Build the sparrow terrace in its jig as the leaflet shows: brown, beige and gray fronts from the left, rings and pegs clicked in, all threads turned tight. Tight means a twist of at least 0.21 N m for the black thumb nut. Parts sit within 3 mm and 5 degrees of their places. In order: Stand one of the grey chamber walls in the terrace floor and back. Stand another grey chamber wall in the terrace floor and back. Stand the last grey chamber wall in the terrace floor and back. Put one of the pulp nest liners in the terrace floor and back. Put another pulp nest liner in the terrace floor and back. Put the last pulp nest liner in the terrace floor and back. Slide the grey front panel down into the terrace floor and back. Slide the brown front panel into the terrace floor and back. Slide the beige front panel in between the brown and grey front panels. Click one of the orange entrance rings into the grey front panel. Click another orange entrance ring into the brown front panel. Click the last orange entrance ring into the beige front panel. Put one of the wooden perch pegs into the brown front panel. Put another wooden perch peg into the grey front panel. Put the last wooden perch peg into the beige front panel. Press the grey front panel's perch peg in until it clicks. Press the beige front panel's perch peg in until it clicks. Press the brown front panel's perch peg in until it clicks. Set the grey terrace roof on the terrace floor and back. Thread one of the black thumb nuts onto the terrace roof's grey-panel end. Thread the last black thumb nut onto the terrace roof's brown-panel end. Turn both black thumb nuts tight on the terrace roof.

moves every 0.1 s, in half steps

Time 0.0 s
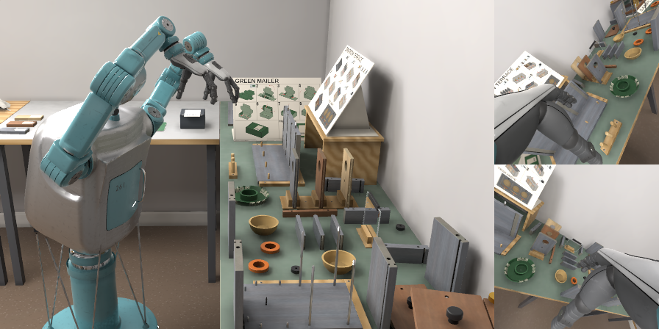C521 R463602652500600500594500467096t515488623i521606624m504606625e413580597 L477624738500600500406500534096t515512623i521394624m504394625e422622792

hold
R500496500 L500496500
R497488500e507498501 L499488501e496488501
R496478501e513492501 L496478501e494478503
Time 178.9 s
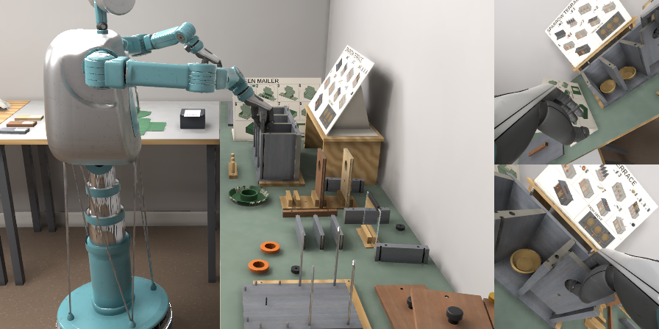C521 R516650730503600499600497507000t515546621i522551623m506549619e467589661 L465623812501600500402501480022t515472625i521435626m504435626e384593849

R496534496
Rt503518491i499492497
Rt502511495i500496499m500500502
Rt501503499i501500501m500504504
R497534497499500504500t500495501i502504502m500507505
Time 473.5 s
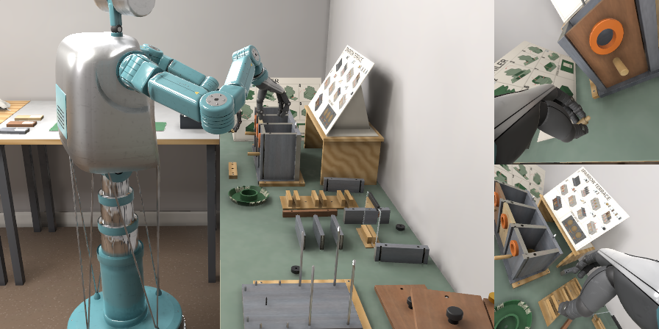C521 R522623681500600500588500547061t515509624i524584626m507584625e481600603 L487676816500600499412499452009t515467625i524443625m506443625e399601820

L511430449493464501500e525470494
L514448435490452504500
L516460425490446504500
L514464424490446504500
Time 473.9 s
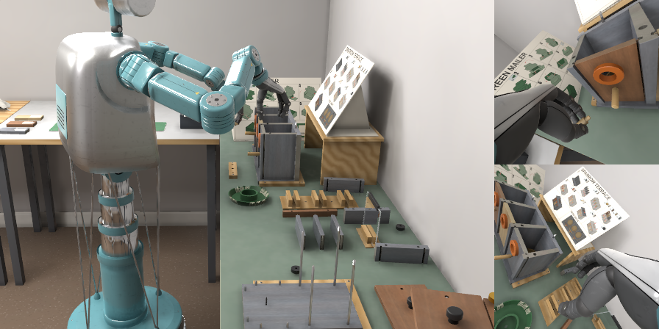C521 R522623681500600500588500547061t515509624i524584626m507584625e482600603 L490665802499600492434494426009t515467625i524443625m506443625e406597817

L514464424492446506500
L514464426492444506500
L516464425490444504500e565488444
L514464426490444504500
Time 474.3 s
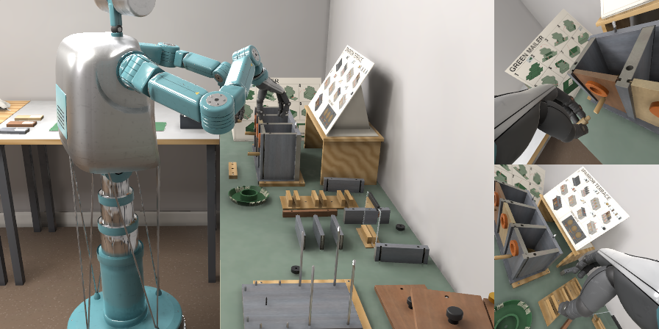C521 R522623681500600500588500547061t515509624i524584626m507584625e482600603 L493657786501599485468486406009t515467625i524443625m506443625e419596807

L514462426490446504500
L513464425490446504500
L514466426490446504500
L513468431492450503500e543484432
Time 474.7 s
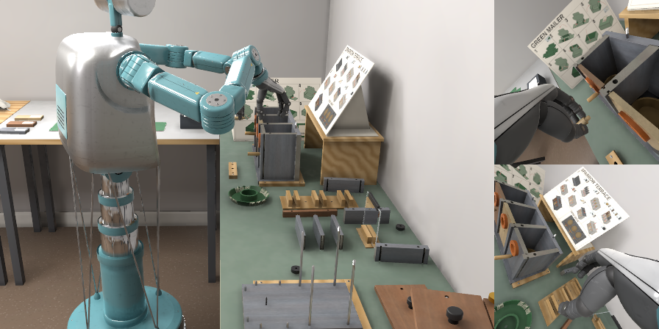C521 R522623681500600500588500547061t515509624i524584626m507584625e482600604 L495651772505598479503479402009t515467625i524443625m506443625e430595793

L510472442493460501500e533474445
L507478459496470501500e523478458
L503490480497484503500
L501498493
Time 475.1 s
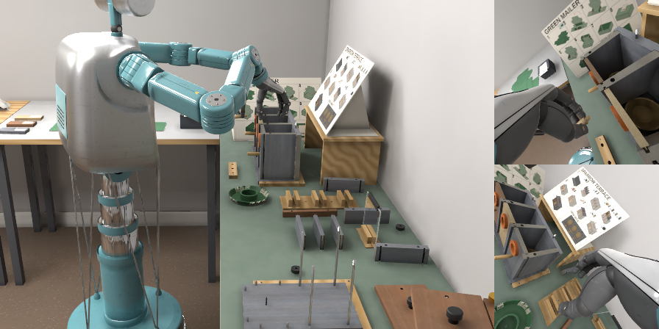C521 R522623681500600500588500547061t515509624i524584626m507584625e481600603 L497646763508597477525476406009t515467625i524443625m506443625e436591784

hold
hold
hold
R483500514490490496500t500506500i500495500m500495501
R465500530480480491500t500511500i500490500m500489501
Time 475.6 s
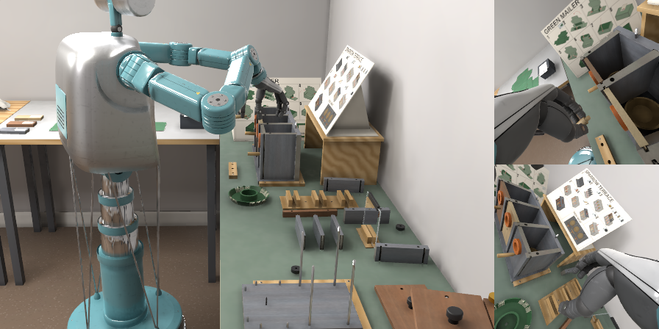C521 R520623683502600495586501551056t515512624i524582626m506582625e482600605 L497646762508597477525476406009t515467625i524443625m506443625e436591784

R448500544472468489500t500512500i500489500m500488500
R438502551466462486500t500511500i500488500m500489500
R432502554462460484500t500503500i500494500
R431500552462458484500t500503500i500495500m500496500e541482581
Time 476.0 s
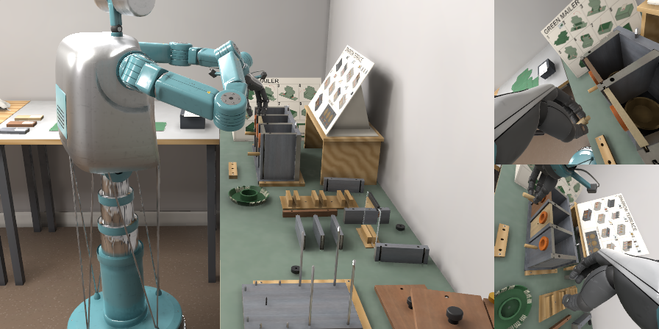C521 R507623692517595473569508572033t515522624i524570626m506569626e490603618 L497646762508597477525476406009t515467625i524443625m506443625e436591784

R431500552462458484500t500499500m500499500e539454579
R431502552462458484500t501507499i499495499m500496499e535440586
R431502552462458484500t500502500i500500499m500499500e530434595
R431504552463458486500t500502500i500501500e520428602
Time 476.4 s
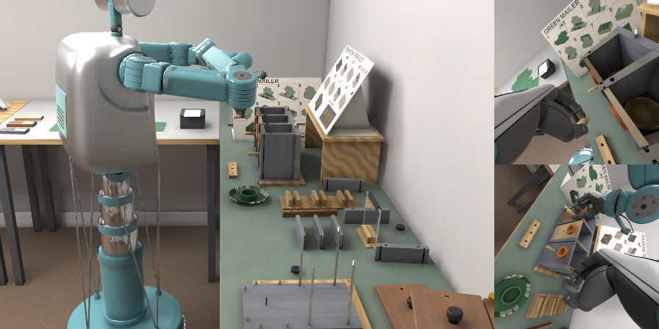C521 R493623702539581457546523585026t515526624i524567625m506567625e497591637 L497646762508597477525476406009t515467625i524443625m506443625e436591784

R431504549463460486500e508424610
R431506549463460486500m500501500e496416615
R433508549463460486500e481410615
R441508548463458486500e469430613
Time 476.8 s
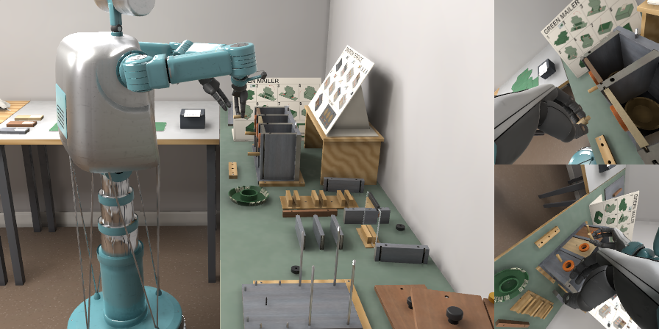C521 R480623713561563452524543587028t515525624i524568626m507568625e496574661 L497646763508597477525476406009t515467625i524443625m506443625e436591784

R452514548462458484500e464466606
R463522548463458486500e465488595
R477524548465460484500e466498576 Le499498499
R486530548465458484500e469506565
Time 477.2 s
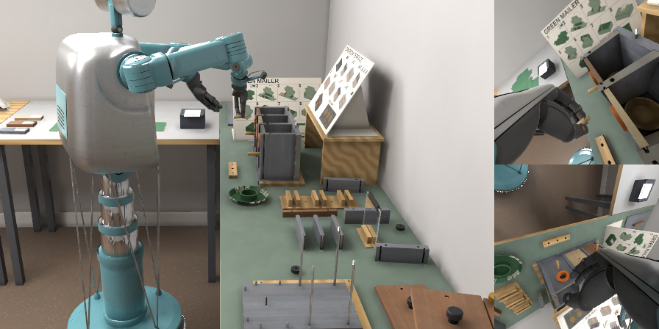C521 R474627723581542459506564577028t515525624i524568626m507568625e489569681 L497646762508597477525476406009t515467625i524443625m506443625e436592784

R494534548462458484500e470510558 L500500500
R500538548462458484500e473522549 Le499496501
R501536547463458486500e480546540
R500534545463458486500e489566528
